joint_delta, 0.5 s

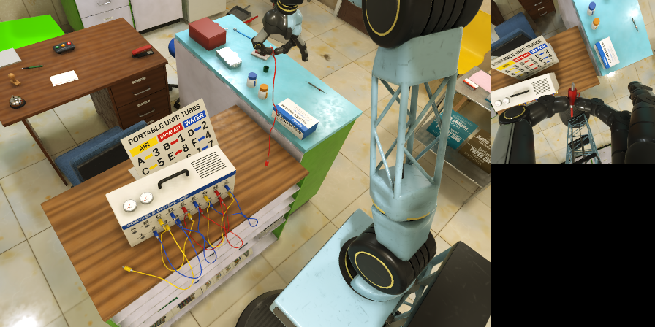R joints 5 22 -26 96 10 53 88, 691 -304 679, 17 -11 -98, -52 -85 1, 6, tips 0 -18 157, 30 104 172, 0 12 161, -30 105 171. Torso joints 901. Base. Camera 147 449 1303, 36 -47 -80, -70 -71 9

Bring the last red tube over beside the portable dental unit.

R491466506537486496474494t500503498i500500500m500497499r500500500 B500500500
